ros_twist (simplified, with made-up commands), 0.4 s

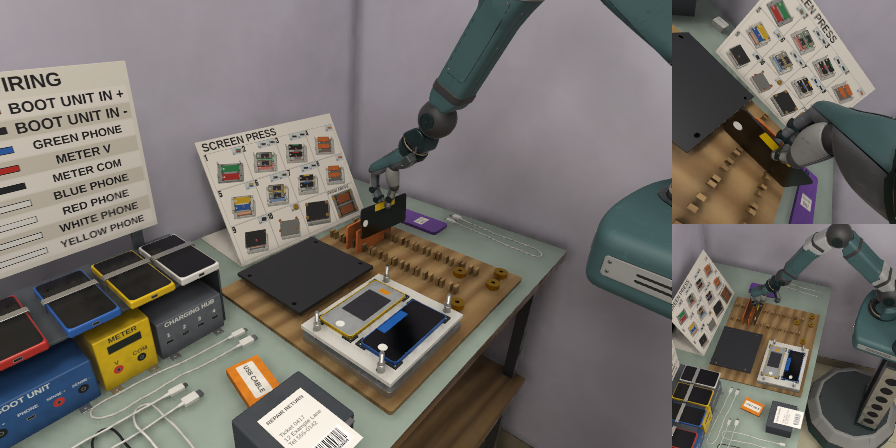R 615 60 140, -2 -5 -100, 99 15 -3, 0, tips 15 41 125, 24 55 125, 6 53 126. Base. Camera -31 735 563, 69 -56 -46, -63 -78 1

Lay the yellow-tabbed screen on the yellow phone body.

twist: {linear: {x: -0.121, y: 0.196, z: 0.041}, angular: {x: 0.05, y: 0.66, z: 0.03}}
gripper: {position: 0.000}
thumb: {thumb_x: 0.000, thumb_y: 0.000, thumb_z: 0.000}
index: {index_x: -0.001, index_y: -0.002, index_z: -0.001}
middle: {middle_x: 0.000, middle_y: 0.000, middle_z: 0.000}
cmd_vel: {linear: {x: 0.000, y: 0.000}, angular: {z: 0.000}}
